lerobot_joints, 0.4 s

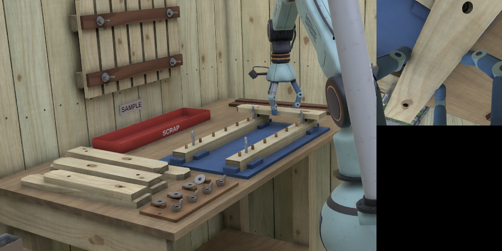R joints 57 34 82 11 59 36, 297 -472 69, 0 2 -100, -15 -99 -2, 65, tips 0 -48 147, 32 20 146, -31 20 146. Torso joints 167. Base. Camera -271 1234 467, 46 -86 -24, -89 -46 -6
{"j1.pos": 57.0, "j2.pos": 34.1, "j3.pos": 82.2, "j4.pos": 11.2, "j5.pos": 59.1, "j6.pos": 35.9, "grip.pos": 46, "thumb_x.pos": 0.0, "thumb_y.pos": -47.7, "thumb_z.pos": 146.7, "index_x.pos": 32.1, "index_y.pos": 19.5, "index_z.pos": 145.6, "middle_x.pos": -30.7, "middle_y.pos": 19.8, "middle_z.pos": 145.9, "t1.pos": 167.1, "forward.pos": 0.0, "left.pos": 0.0, "turn_left.pos": 0.0}

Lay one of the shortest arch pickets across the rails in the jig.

{"j1.pos": 56.8, "j2.pos": 34.6, "j3.pos": 82.6, "j4.pos": 11.4, "j5.pos": 58.2, "j6.pos": 35.9, "grip.pos": 35, "thumb_x.pos": 0.0, "thumb_y.pos": -28.2, "thumb_z.pos": 143.0, "index_x.pos": 30.1, "index_y.pos": 7.8, "index_z.pos": 143.6, "middle_x.pos": -28.2, "middle_y.pos": 7.4, "middle_z.pos": 143.8, "t1.pos": 167.1, "forward.pos": 0.0, "left.pos": -0.1, "turn_left.pos": 0.0}
